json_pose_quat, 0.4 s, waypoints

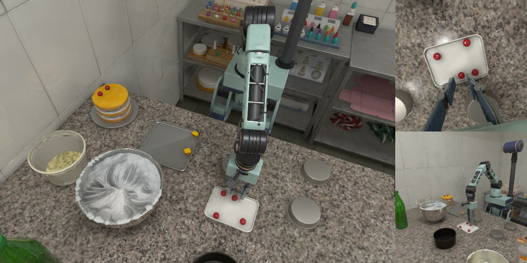R 604 117 928, -1 -1 -100, 0 -100 1, 33. Base. Camera 1096 137 1784, -61 -22 -76, -37 93 3
{"arm": {"position": [0.604, 0.117, 0.928], "rotation": [0.003, 1.000, 0.000, -0.003], "gripper": 0.033}, "base": [0.000, 0.000, 0.000]}

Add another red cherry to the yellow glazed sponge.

{"arm": {"position": [0.604, 0.116, 0.897], "rotation": [-0.001, 1.000, 0.000, -0.001]}}
